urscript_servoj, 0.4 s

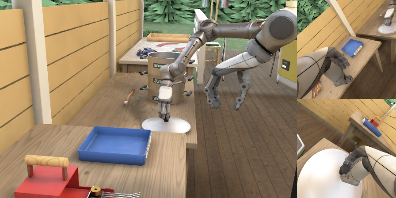R joints 61 72 -89 103 107 -28 -43, 579 -313 69, 0 -2 -100, 36 93 -2, 31, tips 15 27 134, 25 74 135, 6 75 135, -11 69 131. L joints 42 94 -29 115 101 -60 1, 579 421 393, 0 0 -100, -82 57 0, 32, tips 15 -27 134, 25 -75 135, 6 -75 136, -11 -75 131. Torso joints 724. Base. Camera 902 1158 660, -14 -94 -32, -99 15 2
servoj([1.0658, 1.2493, -1.5503, 1.8010, 1.8761, -0.4859, -0.7436]) # right
rq_move(178) # right
set_thumb([0.015, 0.027, 0.134]) # right
set_index([0.025, 0.074, 0.135]) # right
set_middle([0.006, 0.075, 0.135]) # right
set_ring([-0.011, 0.069, 0.131]) # right
servoj([0.7358, 1.6361, -0.5050, 2.0092, 1.7556, -1.0487, 0.0138]) # left
rq_move(177) # left
set_thumb([0.015, -0.027, 0.134]) # left
set_index([0.025, -0.075, 0.135]) # left
set_middle([0.006, -0.075, 0.136]) # left
set_ring([-0.011, -0.075, 0.131]) # left
set_torso([0.724])
set_base([0.000, 0.000, 0.0000])

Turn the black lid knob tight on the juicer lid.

servoj([0.9132, 1.2894, -1.5335, 1.9274, 0.9929, -0.3579, 0.2979]) # right
rq_move(214) # right
set_thumb([0.017, 0.054, 0.126]) # right
set_index([0.023, 0.057, 0.130]) # right
set_middle([0.006, 0.066, 0.132]) # right
set_ring([-0.011, 0.070, 0.131]) # right
servoj([0.7325, 1.6369, -0.5062, 2.0127, 1.7521, -1.0443, 0.0157]) # left
rq_move(178) # left
set_middle([0.006, -0.075, 0.135]) # left
set_ring([-0.011, -0.076, 0.131]) # left
set_torso([0.726])
set_base([0.000, 0.000, -0.0001])
